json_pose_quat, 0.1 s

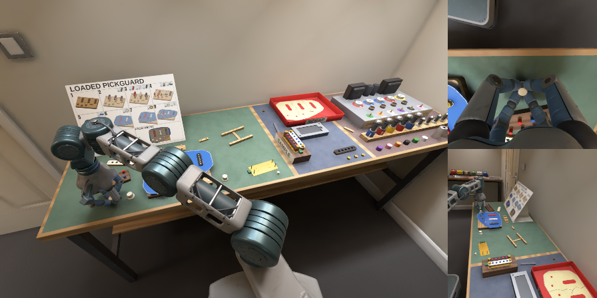R 410 536 19, 0 0 -100, 55 84 0, 12, tips 0 -16 156, 16 0 156, 0 15 157, -15 0 157. Base. Head -3 44. Camera 22 160 616, 72 -3 -69, -5 -100 0
{"arm": {"position": [0.410, 0.536, 0.019], "rotation": [0.001, -0.285, -0.958, 0.001], "gripper": 0.012, "thumb": [0.000, -0.016, 0.156], "index": [0.016, 0.000, 0.156], "middle": [0.000, 0.015, 0.157], "ring": [-0.015, 0.000, 0.157]}, "base": [0.000, 0.000, 0.000], "head": [-0.046, 0.767]}

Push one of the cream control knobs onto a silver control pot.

{"arm": {"position": [0.411, 0.535, 0.025], "gripper": 0.000, "thumb": [0.000, 0.001, 0.146], "index": [-0.011, 0.000, 0.139], "middle": [0.000, -0.014, 0.137], "ring": [0.014, 0.000, 0.137]}, "head": [-0.045, 0.768]}
